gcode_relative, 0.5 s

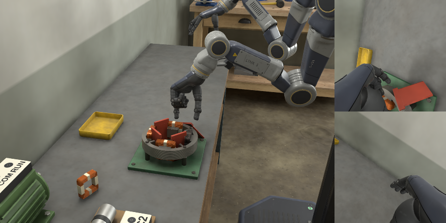R 487 -315 1001, 13 19 -97, 98 14 16, 96, tips 15 -12 123, 21 106 124, 4 106 125, -13 107 122, -28 104 102. L 462 236 892, -5 48 -88, -84 46 30, 43, tips 15 -7 125, 15 -87 126, 6 -44 74, -10 -40 66, -21 -39 59. Base. Camera 307 1178 1394, 20 -87 -46, -97 -23 1

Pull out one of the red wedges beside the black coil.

T2 G91 G1 X-1.6 Y11.4 Z-19.4 A-0.2 B0.2 C-0.1 S43.2
